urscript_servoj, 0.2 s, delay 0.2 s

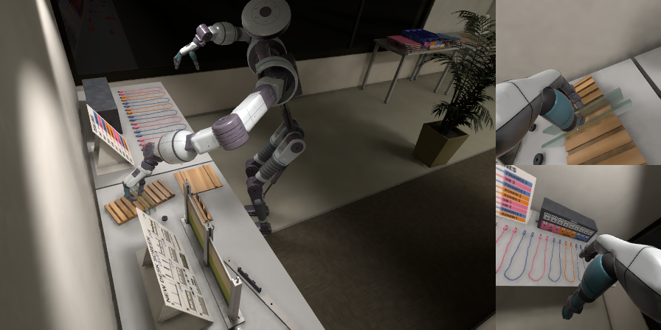R joints 21 86 9 132 -113 71 -136, 562 -407 351, 0 0 -100, 100 0 0, 119, tips 21 -14 152, 30 130 154, 6 130 154. L joints 113 66 -122 96 41 -55 99, 722 538 62, 1 0 -100, -74 -67 -1, 12, tips 21 -41 153, 30 -74 155, 6 -74 154. Torso joints 480. Base. Camera 309 1618 1150, -9 -77 -63, -100 5 8
servoj([0.3731, 1.4996, 0.1649, 2.2968, -1.9686, 1.2366, -2.3775]) # right
rq_move(0) # right
set_thumb([0.021, -0.014, 0.152]) # right
set_index([0.030, 0.130, 0.154]) # right
set_middle([0.006, 0.130, 0.154]) # right
servoj([1.9730, 1.1600, -2.1277, 1.6809, 0.7148, -0.9592, 1.7253]) # left
rq_move(228) # left
set_thumb([0.021, -0.041, 0.153]) # left
set_index([0.030, -0.074, 0.155]) # left
set_middle([0.006, -0.074, 0.154]) # left
set_torso([0.480])
set_base([0.000, 0.000, 0.0000])

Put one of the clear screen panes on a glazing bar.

set_thumb([0.021, -0.013, 0.152]) # right
set_middle([0.006, 0.130, 0.155]) # right
rq_move(253) # left
set_thumb([0.021, -0.045, 0.153]) # left
set_index([0.030, -0.066, 0.155]) # left
set_middle([0.006, -0.067, 0.154]) # left
